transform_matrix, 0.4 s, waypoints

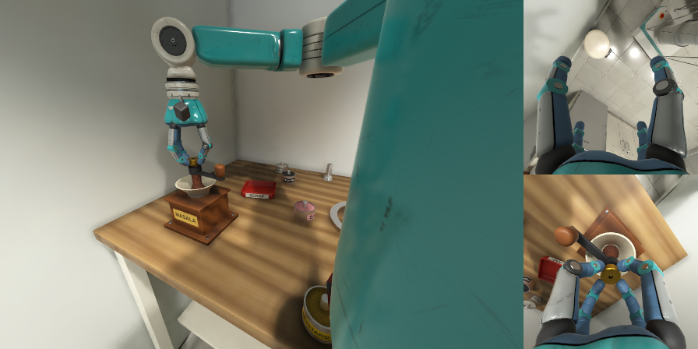R 457 -330 1037, 0 0 -100, 100 7 0, 28, tips 0 -21 122, 21 0 122, 0 21 122, -21 0 122. L 324 483 1190, 0 0 -100, 0 -100 0, 126, tips 0 73 123, 73 0 123, 0 -73 123, -73 0 123. Base. Head -59 22. Camera 123 -80 1157, 47 -79 -38, -86 -51 0
right matrix: -0.066 0.998 0.005 0.457 0.998 0.066 -0.002 -0.330 -0.003 0.005 -1.000 1.037; gripper: 0.028; thumb: 0.000 -0.021 0.122; index: 0.021 0.000 0.122; middle: 0.000 0.021 0.122; ring: -0.021 0.000 0.122
left matrix: 1.000 0.000 -0.001 0.324 0.000 -1.000 0.000 0.483 -0.001 0.000 -1.000 1.190; gripper: 0.126; thumb: 0.000 0.073 0.123; index: 0.073 0.000 0.123; middle: 0.000 -0.073 0.123; ring: -0.073 0.000 0.123
base: 0.000 0.000 0.000
head: -1.031 0.392

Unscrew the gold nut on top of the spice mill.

right matrix: 0.737 0.676 0.008 0.456 0.676 -0.737 -0.004 -0.330 0.003 0.008 -1.000 1.037; gripper: 0.030; thumb: 0.000 -0.022 0.122; index: 0.022 0.000 0.123; middle: 0.000 0.022 0.123; ring: -0.022 0.000 0.123
left matrix: 1.000 0.000 0.000 0.324 0.000 -1.000 0.000 0.483 0.000 0.000 -1.000 1.190
base: 0.000 0.000 0.001
head: -1.029 0.393
